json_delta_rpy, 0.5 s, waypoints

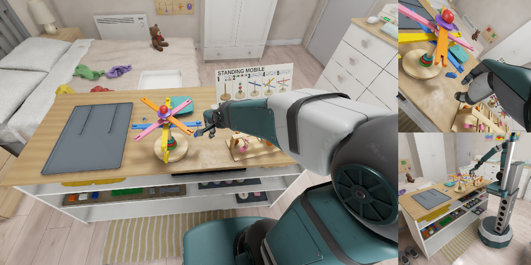R 464 83 989, 2 1 -100, 99 16 2, 14, tips 15 27 124, 15 67 126, 7 44 74. Base. Head -5 50. Camera 20 166 1525, 64 -6 -77, -10 -100 0

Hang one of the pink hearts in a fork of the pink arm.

{"arm": {"position": {"x": -2.0, "y": -0.1, "z": 1.0}, "rotation": {"roll": 0.1, "pitch": -0.1, "yaw": 0.1}, "thumb": {"thumb_x": 0.0, "thumb_y": 0.1, "thumb_z": 0.0}, "index": {"index_x": 0.0, "index_y": -0.1, "index_z": 0.0}, "middle": {"middle_x": 0.0, "middle_y": 0.1, "middle_z": 0.2}}, "base": {"forward": -38.3, "left": 0.0, "turn_left": 0.0}, "head": {"pan": -0.1, "tilt": 0.0}}
